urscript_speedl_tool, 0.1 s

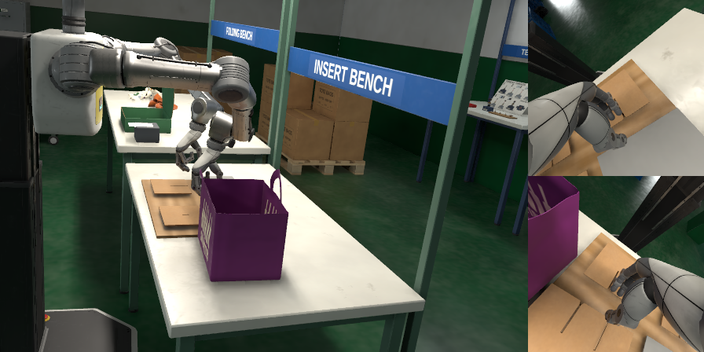R -120 579 1661, 36 93 11, -88 37 -28, 36, tips 14 25 134, 26 77 135, 6 76 135, -11 43 72. L -222 578 1943, 36 93 11, 88 -38 28, 36, tips 14 -25 134, 26 -77 135, 6 -77 135, -11 -43 71. Base. Camera 689, 3 29 96, 99 -10 0

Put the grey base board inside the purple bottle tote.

speedl(in_tool([0.007, -0.019, 0.152, 0.00, 0.00, 0.00]), a=5) # right
rq_move(167) # right
set_thumb([0.000, 0.000, 0.000]) # right
set_index([0.000, 0.000, 0.000]) # right
set_middle([0.000, 0.000, 0.000]) # right
set_ring([0.000, 0.000, 0.000]) # right
speedl(in_tool([-0.006, 0.013, 0.154, -0.03, 0.03, 0.01]), a=5) # left
rq_move(167) # left
set_thumb([0.000, 0.000, 0.000]) # left
set_index([0.000, 0.000, 0.000]) # left
set_middle([0.000, 0.000, 0.000]) # left
set_ring([0.000, 0.000, 0.000]) # left
set_base([0.000, 0.000, 0.00])
